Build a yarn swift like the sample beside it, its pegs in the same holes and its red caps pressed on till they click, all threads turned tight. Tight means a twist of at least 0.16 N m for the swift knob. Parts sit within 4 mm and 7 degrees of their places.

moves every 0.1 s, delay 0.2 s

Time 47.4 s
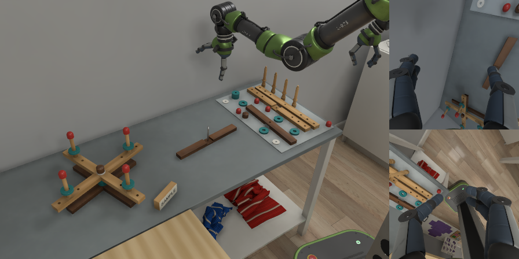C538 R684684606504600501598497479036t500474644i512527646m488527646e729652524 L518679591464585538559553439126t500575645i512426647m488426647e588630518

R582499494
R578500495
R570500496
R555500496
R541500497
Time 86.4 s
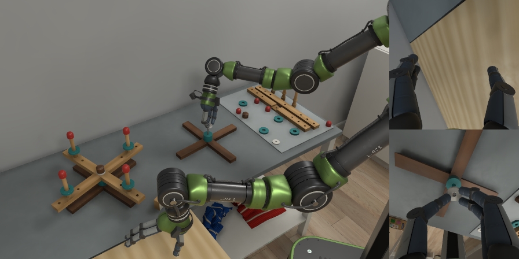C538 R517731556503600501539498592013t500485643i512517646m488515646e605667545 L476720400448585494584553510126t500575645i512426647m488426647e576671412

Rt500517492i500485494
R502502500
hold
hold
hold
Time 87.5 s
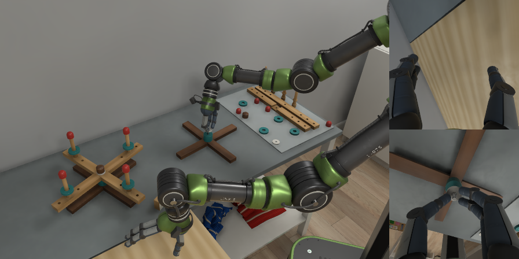C538 R517737556503600501539498592013t500485643i512517646m488515646e604667545 L476720400448585494584553510126t500575645i512426647m488426647e576671412

hold
Rt500518491i500484493m500485493
Rt500521489i500482492m500483492
Rt500524487i500479491m500481491
Rt500526486i500478490m500479490
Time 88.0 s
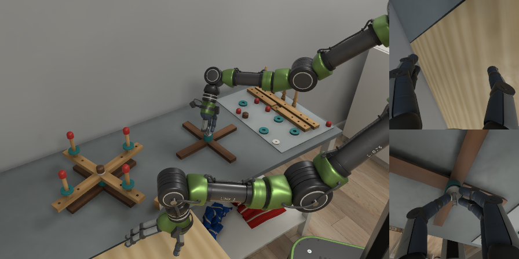C538 R517741556503600501539498592013t500485643i512517646m488515646e603666546 L476720400447585494584553510126t500575645i512426647m488426647e576671412

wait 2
Rt500523488i500480492m500482492
Rt500509495i500491496m500493496
Rt500493501i500504500m500507500
R501499502501499500500t500487502i500509501m500512501
R497492508505495503500t500485503i500511502m500514502
R493485518510488506500t500486502i500509501m500509501
R490482536518477510500t500495501i500503500m500503500
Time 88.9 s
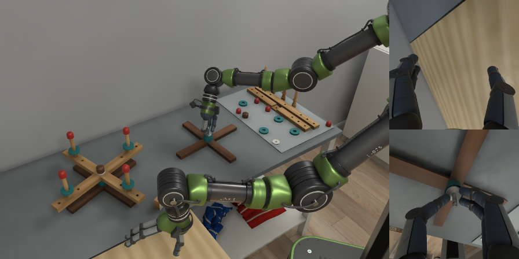C538 R517741556503600501539497592020t500482643i512519645m488518645e603666546 L476720400448585494584553510126t500575645i512426647m488426647e576671412

R489483553525467513500t500500501
R491487564530459513500t500502500
R495490567532454512500t500502500
R500492563531451508500
R505493556530449504500
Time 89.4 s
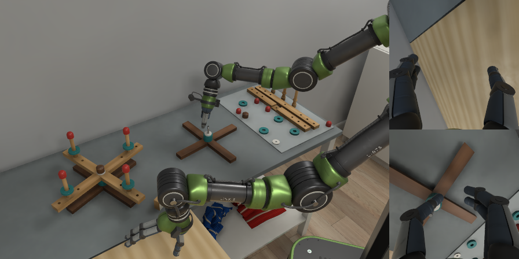C538 R512736571485596524510477597038t500471646i512527646m488527646e604666547 L476720399448585494584553510126t500575645i512426647m488426647e576671412

R511495548528447498500
R517496541526446494500
R524497533523446489500
R532500527520446485500
R541501521516447480500
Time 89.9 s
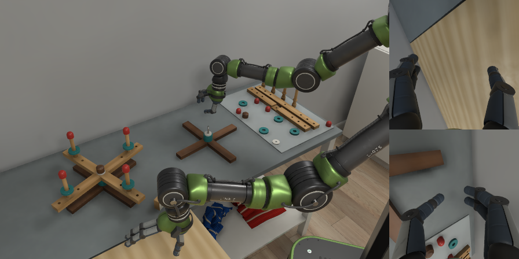C538 R513733594456581539452442566037t500472646i512527646m488527646e608669550 L476720400448585494584553510126t500575645i512426647m488426647e576671412

R551504516512447475500
R560503510508449471500
R569503506504451468500
R576500502500454465500
R581498500496458464500
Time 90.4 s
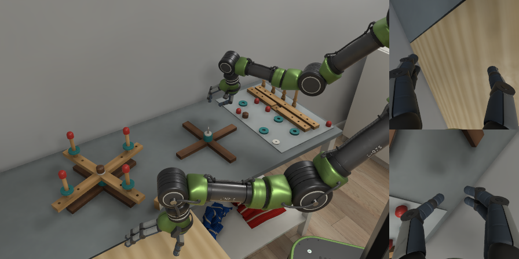C538 R529734603455586522411453500037t500472646i512527646m488527646e616674551 L476720400448585494584553510126t500575645i512426647m488426647e576671412

R582495503494466466500
R580493511493474471500
R576494527495484480500
R571497542
R568501552
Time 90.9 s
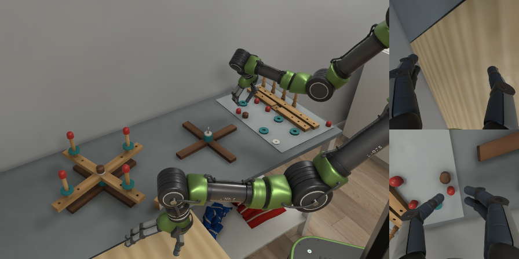C538 R560733605490599503413493451037t500472646i512527646m488527646e625680550 L476720400448585494584553510126t500575645i512426647m488426647e576671412

R564507555
R555517549
R543528539
R528532524
R515529512
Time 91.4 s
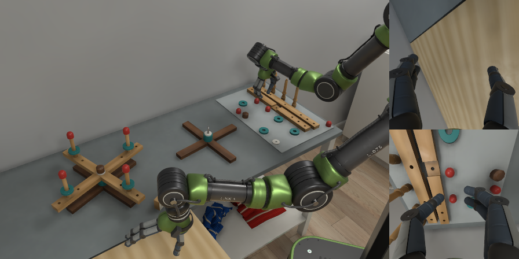C538 R586735624500600500417500445037t500472646i512527646m488527646e635683555 L476719400447585494584553510126t500575645i512426647m488426647e576671412

R506520504
hold
hold
hold
R501500500
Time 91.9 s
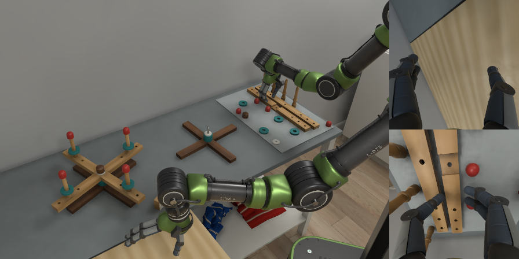C538 R593745630500600500417500445037t500472646i512527646m488527646e637683557 L476720400447585494584553510126t500575645i512426647m488426647e576671412

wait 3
R501500500
R501502499
R501504499
R501505499
R501505499
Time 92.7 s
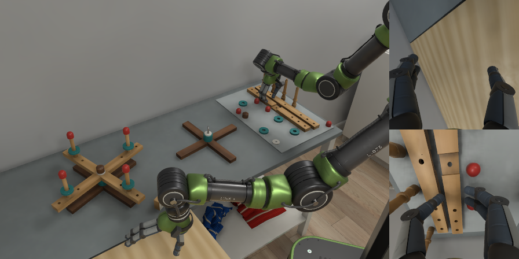C538 R593746630500600500417500445037t500472646i512527646m488527646e637683557 L476720400447585494584553510126t500575645i512426647m488426647e576671412

R501505499
R500504499499499500500
R498502498
R497501498
R496500497500499501500
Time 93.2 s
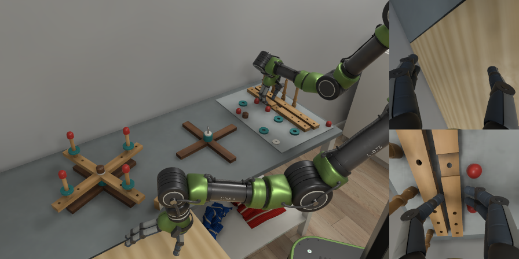C538 R593748630500600500417500445037t500472646i512527646m488527646e637682557 L476720400447585494584553510126t500575645i512426647m488426647e576671412

R496500496
R496500496500499500500
R497500496500499500500
Rt500502499
R500501499
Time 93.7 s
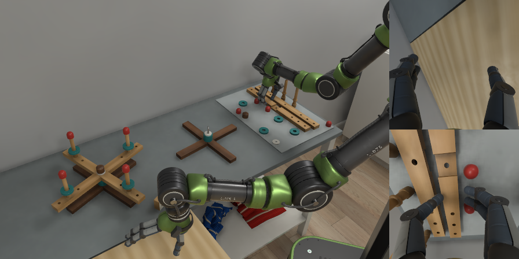C538 R591748629500600500417500444038t500471646i512527646m488527646e636682557 L476719400447585494584553510126t500575645i512426647m488426647e576671412

R502503500t500503499
R502504501
R502505501
R502506500
R501507500
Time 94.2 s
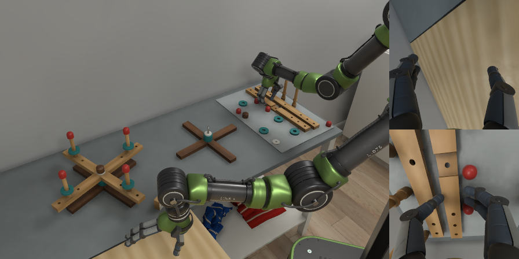C538 R591749629500600500418500443037t500473645i512527646m488527646e636682557 L476720400447585494584553510126t500575645i512426647m488426647e576671412

R500499500500500500500
R500495500t500502500
Rt500501501
hold
hold
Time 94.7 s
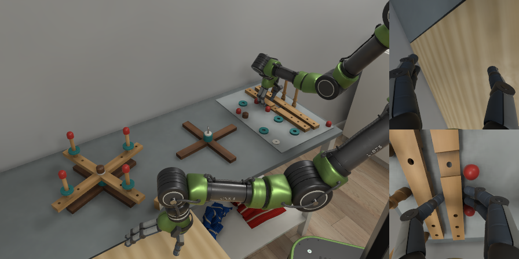C538 R591750629500600500418500443036t500473645i512527646m488527646e636682557 L476720400448585494584553510126t500575645i512426647m488426647e576671412

hold
Rt500498500i500502500m500502500
R500500498
R499500497500499500500
R499499496
R499499497500498500500
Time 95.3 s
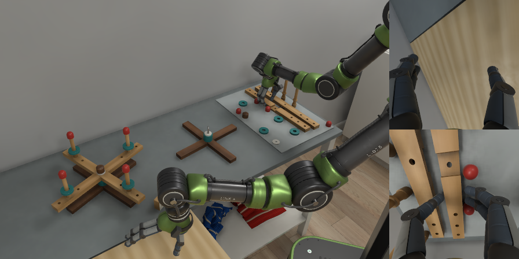C538 R591749629500600500418500443039t500472646i512528647m488528646e636682557 L476720400448585494584553510126t500575645i512426647m488426647e576671412

Rt500499499
hold
R502500500
R503501500
R503502500t500501500
R502503500
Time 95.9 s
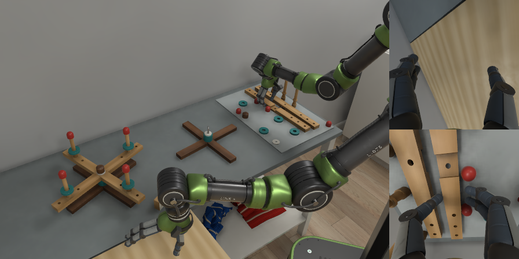C538 R591749628500600500419500441041t500470645i512528647m488528646e636683556 L476720400447585494584553510126t500575645i512426647m488426647e576671412

R501503500
R501503500
R501502500
hold
hold
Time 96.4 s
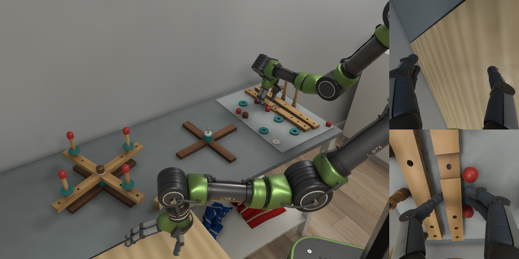C538 R591750628500600500419500441040t500471645i512528647m488528646e636683556 L476720400447585494584553510126t500575645i512426647m488426647e576671412

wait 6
R500500499
hold
hold
hold
R502499500t500502500i500498500m500498500
R503499501t500504500i500495500m500491500
Rm500496500
Rt500501500i500495500m500496500
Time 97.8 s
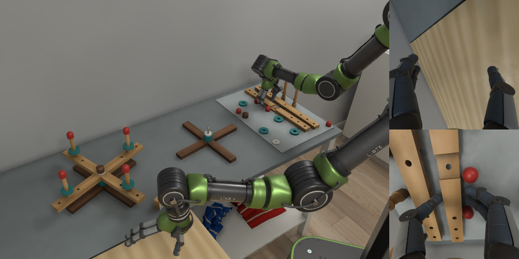C538 R591751628500600500419500441040t500471645i512528647m488528646e636683556 L476720400447585494584553510126t500575645i512426647m488426647e576671412

Rt500498500i500495500m500496500
Ri500495500
Rt500512497i500492498m500491498
R501497500500499500500t500526490i500483493m500483493
R501486500500498500500t500535483i500476489m500476489
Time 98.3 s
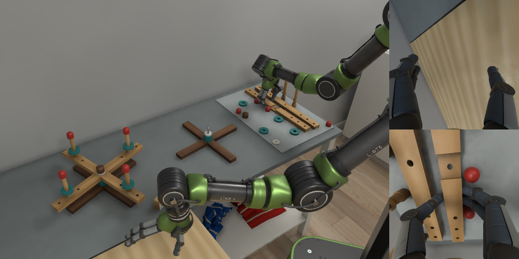C538 R591751628500600500419500441033t500472645i512522647m488522647e636683556 L476720400447585494584553510126t500575645i512426647m488426647e576671412

R499471498500496500500t500532484i500475489
R489455489500488500500i500474489m500474489
R477446477499480500500t500530486i500473488
R463449464499473500500
R451458453499469499500
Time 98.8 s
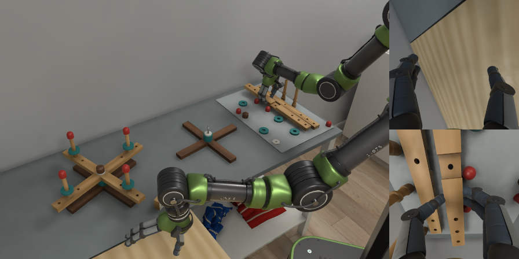C538 R590744628500600500422500438027t500477643i512521646m488521646e637683555 L476719400447585494584553510126t500575645i512426647m488426647e576671412

R444470446499468499500
R440480443499467499500
R438487441499467499500
R437492441499467499500
R437495440499467499500
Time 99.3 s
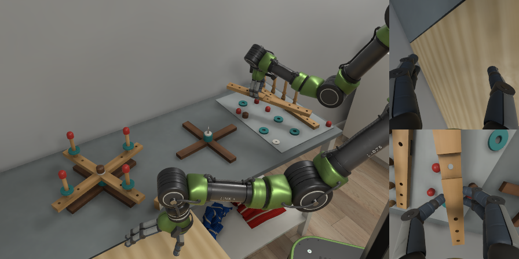C538 R572729610501600500453500412027t500477644i512521646m488521646e634685547 L476720400448585494584553510126t500575645i512426647m488426647e576671412

R437497440499467499500
R437498440500467499500
R437498440500467500500
R437498441500468500500
R437498440500468499500
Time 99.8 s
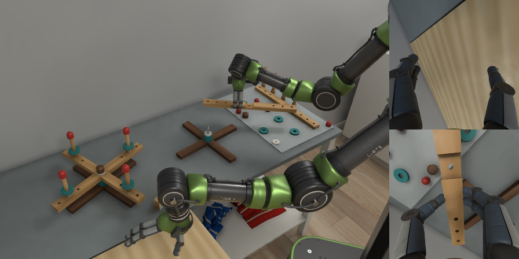C538 R547727586504600500497500400027t500477644i512521646m488521646e625682540 L476720400448585494584553510126t500575645i512426647m488426647e576671412

R437498441500468499500
R438498442500468499500
R444498446500470500500
R451499453500474500500
R464500464500480500500
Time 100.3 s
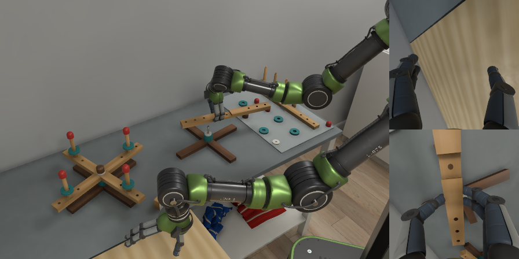C538 R521727562505600503540500408027t500477644i512521646m488521646e612675533 L476720400448585494584553510126t500575645i512426647m488426647e576671412

R475502476499486500500
R487502487
hold
R499499498500499501500
hold
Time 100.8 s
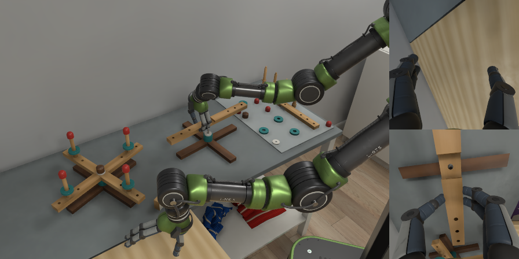C538 R507728548505600504563500423027t500477644i512521646m488521646e602668528 L476720399448585494584553510126t500575645i512426647m488426647e576671412

hold
hold
R501499501
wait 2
Rt500530487m500473488
hold
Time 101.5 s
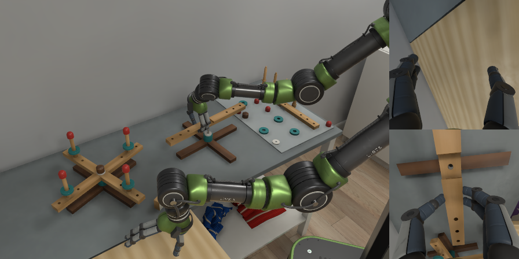C538 R506728547504600503564500423027t500477644i512521646m488521646e602668528 L476720399448585494584553510126t500575645i512426647m488426647e576671412

hold
hold
hold
R502498501
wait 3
R502499501
R502500501500500499500
R503501502499500498500
R503501502498499498500
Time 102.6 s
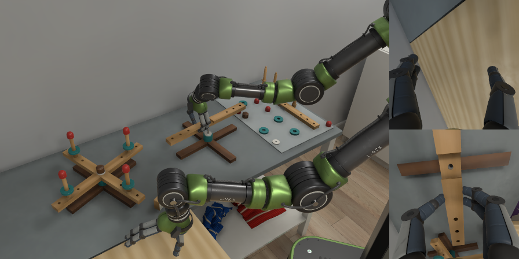C538 R506728547504600503564500423027t500477644i512521646m488521646e602668528 L476720399448585494584553510126t500575645i512426647m488426647e576671412

R503502502498499498500
R502503501498500498500
R502504501
R502505500
R502505500
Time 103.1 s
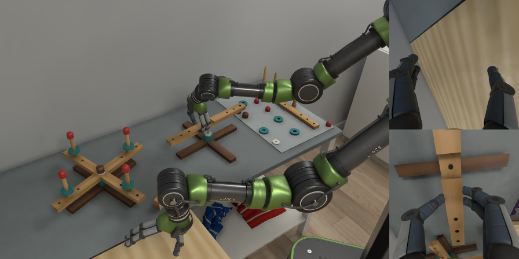C538 R507729548506600501564497424027t500477644i512521646m488521646e601667529 L476720400448585494584553510126t500575645i512426647m488426647e576671412

R501505500
R501505501i500472487
hold
hold
hold
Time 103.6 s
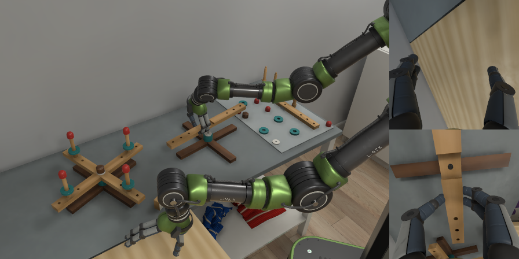C538 R507731548507600501564496423027t500476644i512521646m488521646e600666529 L476720399448585494584553510126t500575645i512426647m488426647e576671412

hold
R502507500
R502516500
R502521500
R502520500
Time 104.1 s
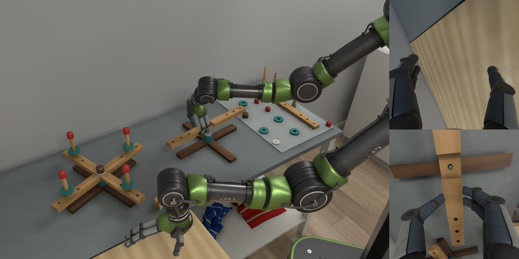C538 R507732548507600501564496423027t500476644i512521646m488521646e600666529 L476720399448585494584553510126t500575645i512426647m488426647e576671412

R502516501
hold
Rt500532485i500475491m500475490
hold
hold
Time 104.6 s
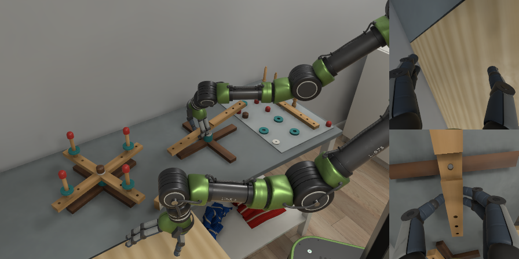C538 R506736548507600502564497423027t500477644i512521645m488521646e598664529 L476719399447585494584553510126t500575645i512426647m488426647e576671412

hold
hold
R504510500
R503507500
R503504500500500500500
R502501500
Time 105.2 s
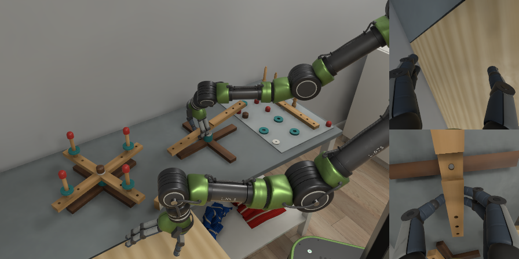C538 R506736548507600501564497423027t500478643i512522646m488522646e598664529 L476719399447585494584553510126t500575645i512426647m488426647e576671412

R502500500500500501500
R502498500499500502500
R502497500497500504500
R503496500496500506500
R503495501495500507500
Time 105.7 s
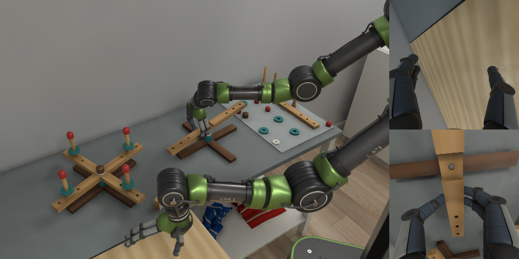C538 R506736548506600501564497423027t500478643i512522646m488522646e599665529 L476720400448585494584553510126t500575645i512426647m488426647e576671412

R503495501495500508500
R503494501495500507500
R503495501496500506500
R502496501t500529486i500473488m500473489
hold
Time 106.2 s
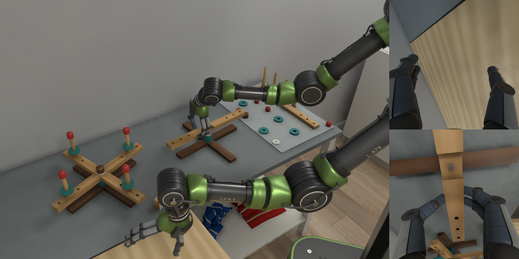C538 R506734548497600494564498423027t500478643i512523647m488522646e605671530 L476720399448585494584553510126t500575645i512426647m488426647e576671412

hold
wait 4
R501499500500499499500
R501501500500499498500
R501503500
R501505500500500497500
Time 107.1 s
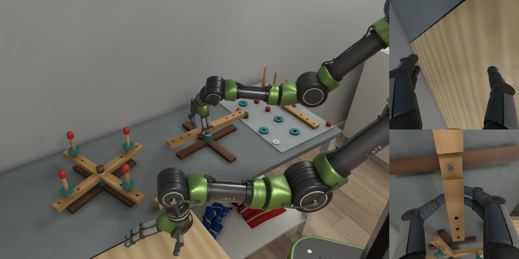C538 R506734548495600493564498423027t500478643i512523647m488522646e607672531 L476720400448585494584553510126t500575645i512426647m488426647e576671412

R501506500500500497500
R501506500501500497500
R501507500501499497500
R501507500501499497500
R501506500
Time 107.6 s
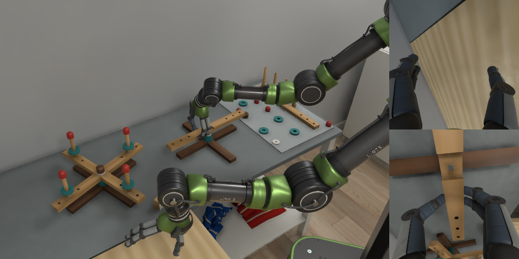C538 R506736548498600493565495424027t500478643i512522647m488522646e605670531 L476720400448585494584553510126t500575645i512426647m488426647e576671412

R501506500500500498500
R501505500
R502503500500500499500
hold
hold
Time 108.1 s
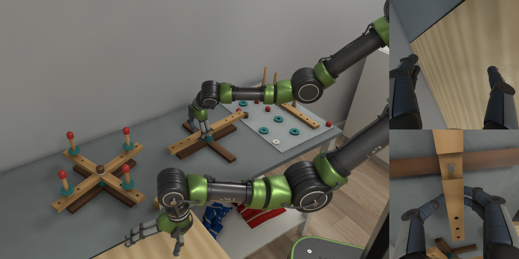C538 R506739548502600493565494424027t500478643i512522647m488522646e602668531 L476720400448585494584553510126t500575645i512426647m488426647e576671412

hold
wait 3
R501500501t500520493i500481493m500482494
Rt500505499i500495499m500495499
Rt500499500i500501500m500501500
R502497501t500498500i500503500m500502500
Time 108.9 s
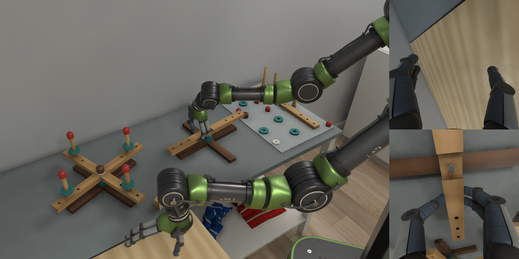C538 R506740548502600493565494424027t500478643i512523647m488522646e602668531 L476720399448585494584553510126t500575645i512426647m488426647e576671412

R503485501t500497500i500503500m500503500
R507471502t500497500i500503500m500504500
R523459505t500497500i500503500
R542454509i500504500m500504500
R559463513498503501500t500498501
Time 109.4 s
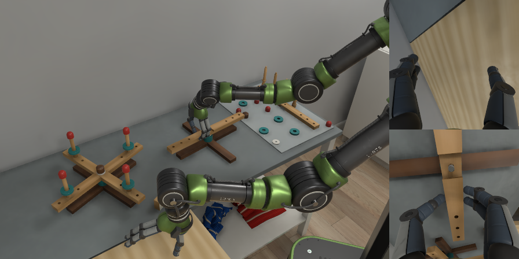C538 R506737548502600494565494424035t500474644i512526647m488526647e603669531 L476720400448585494584553510126t500575645i512426647m488426647e576671412

R565475516495508502500t500497502
R552489518488521505500
R531498519481534508500
R513502521476545511500
R504502523474550512500
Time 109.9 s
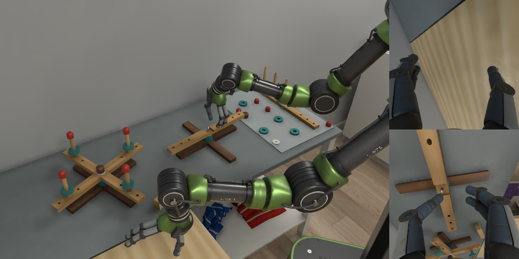C538 R525724553498599489559492419042t500470645i512530647m488530647e621681532 L476720399447585494584553510126t500575645i512426647m488426647e576671412

R502499527474552512500
R502496530475553512500
R503495535476554512500
R505494538476554511500
R508493543476555510500
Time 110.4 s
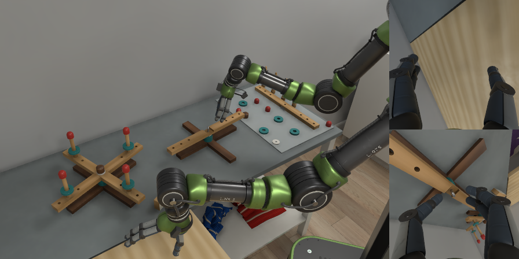C538 R527724561467589467502465406043t500469646i512530647m488530647e627684538 L476720400448585494584553510126t500575645i512426647m488426647e576671412

R511493546477555510500
R516494549477555509500
R521495550478555508500
R526495551478556507500
R531496551478556506500
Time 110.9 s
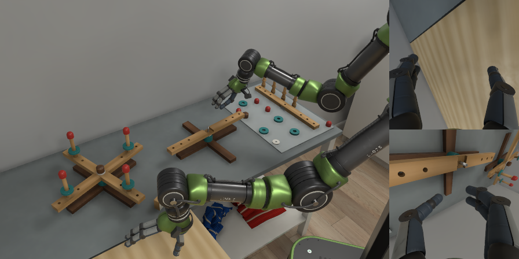C538 R529721578434572479449436443043t500469646i512530647m488530647e633686542 L476720400448585494584553510126t500575645i512426647m488426647e576671412

R537498550477556506500
R542499548477556505500
R548502544477556504500
R552503540477555503500
R557505534476555502500
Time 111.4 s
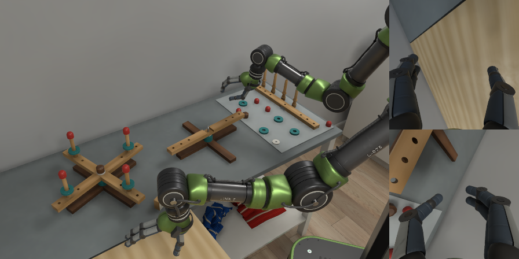C538 R540720599424564514437423513043t500469646i512530647m488530647e640687544 L476720400448585494584553510126t500575645i512426647m488426647e576671412

R560506529475555501500
R562507521474555500500
R564508514474554499500
R564507505473554498500
R565507498472553497500
